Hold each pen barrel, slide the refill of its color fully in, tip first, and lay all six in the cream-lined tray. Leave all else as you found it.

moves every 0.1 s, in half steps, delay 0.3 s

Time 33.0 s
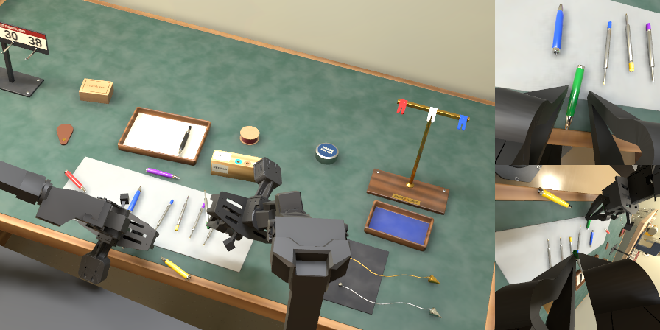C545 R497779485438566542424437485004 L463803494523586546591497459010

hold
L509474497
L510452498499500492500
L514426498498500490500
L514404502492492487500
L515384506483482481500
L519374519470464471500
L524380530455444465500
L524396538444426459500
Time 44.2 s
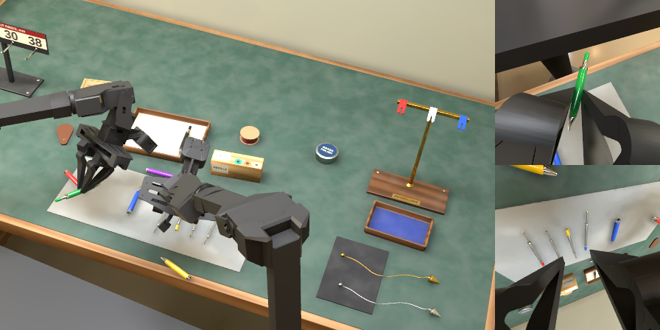C545 R483786501493585553402485510033 L435785507460581457446516582009

L488478563516582502500
L500484565509582507500
L512488567506582511500
L520500568506582511500
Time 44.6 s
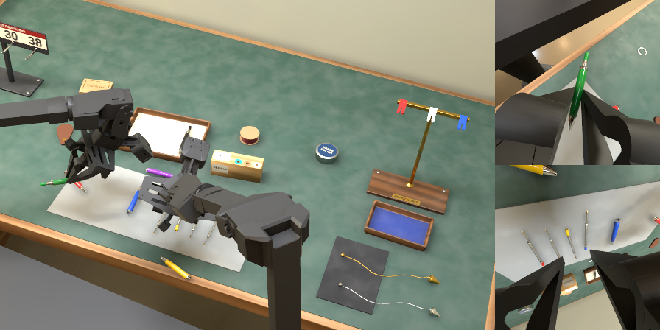C545 R483786501493585553402485510033 L429786516448585488481502598009

L530500569505582507500
L544498570508582499500
L560500572511580494500
R494498513501502492500 L576486569517578484500
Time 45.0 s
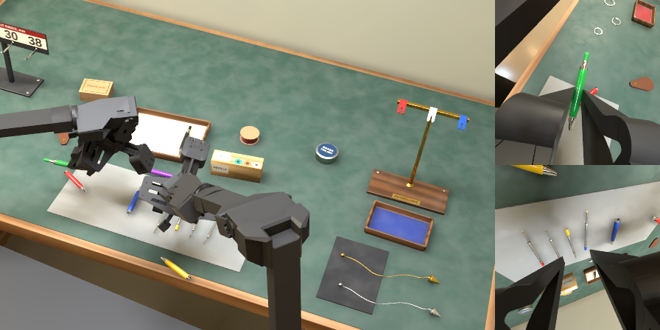C545 R483786501493585553402485510033 L429786526444581515527501596009

R494512525500508476500 L589464565520576477500
R493522531499510465500 L602452562521574471500
R491522529501508468500 L609440566519574467500
R493514521 L611432566518574462500
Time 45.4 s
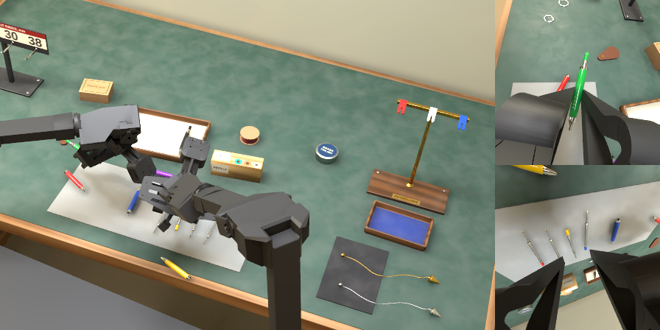C545 R483787501495585553402487511033 L438787537457581541565496576009

R494504515504502490500 L609430566516574462500
L606432563512572459500
L602432562508572459500
L602444560504570460500
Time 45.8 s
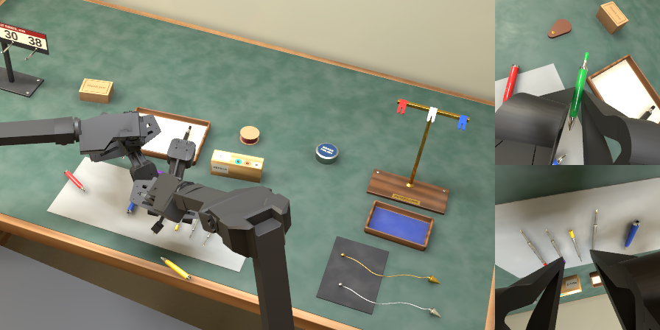C545 R482792504511585551401503516033 L453789547487580558589483543009

L602462562500570464500
L594474559499562467500
L579488555498552471500
L556510541499536480500
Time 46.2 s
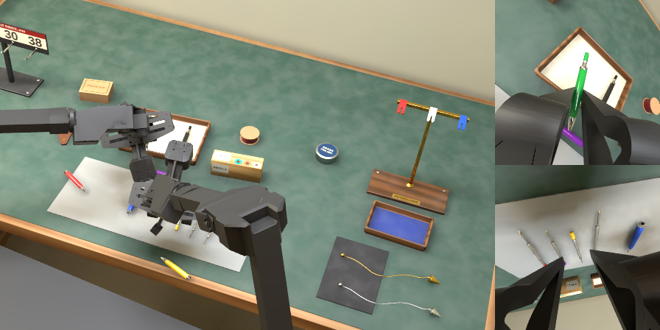C545 R483792504512585551401504516033 L468790555523579558595469505009

L532516525498520488500
L518508513
L511498506
hold
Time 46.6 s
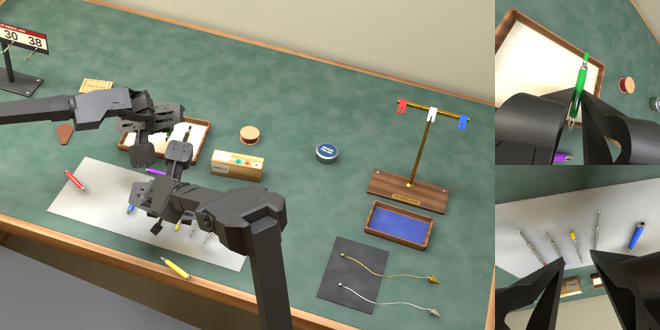C545 R483792504512585551401504516033 L479792562546575547589459479009

hold
hold
R495500505502500500486
R498512502 L507480507499500494500
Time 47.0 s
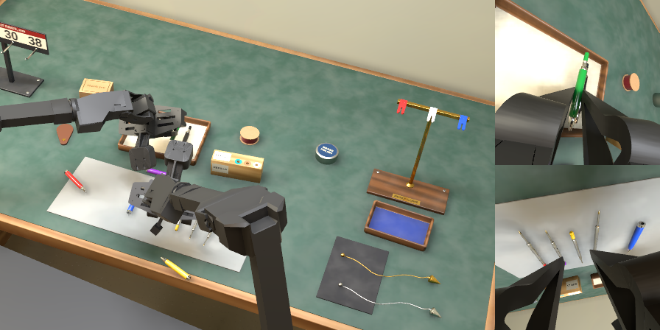C545 R483792505512585551401504516033 L479795563548576545588458478009

R498526502 L507490505497500495500
R498538502 L505502505495500495500
R500544500500498498500 L505508507495500495500
R502542500 L507508507
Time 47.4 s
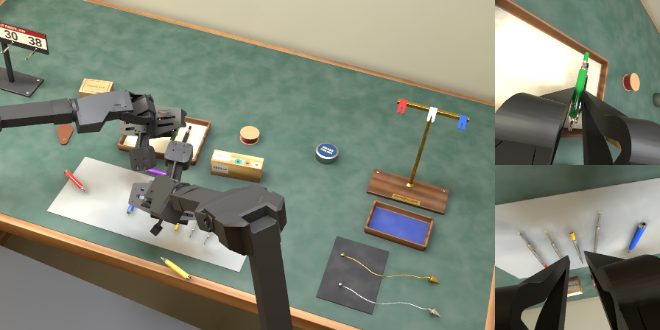C545 R483793505512585551402504517019 L479796563548576544588457478009

R502530500 L505504509499500496500
R502520500500500500500 L505498507501500496500
R502510500 L507480507
L509468507503500494510
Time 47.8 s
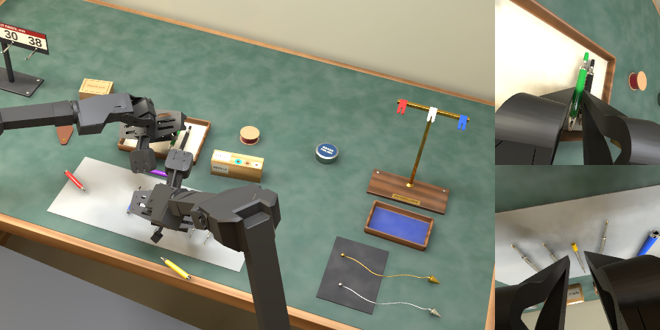C545 R483800505513585551402505517019 L479800563548578541588457480009

R499494504502500502500 L509466507503500494508
R499486506504500503480
R499484506
hold
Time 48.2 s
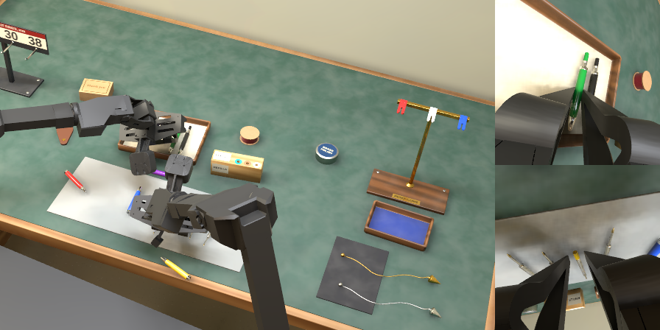C545 R483802505513585551402505517020 L480800563548577541588457479019

hold
L507468505
L505450505503500492500
R497480506 L503428505502498490500
R492460511506500503500 L502408498498494488500
R490438515507500505500 L502390490491486482500
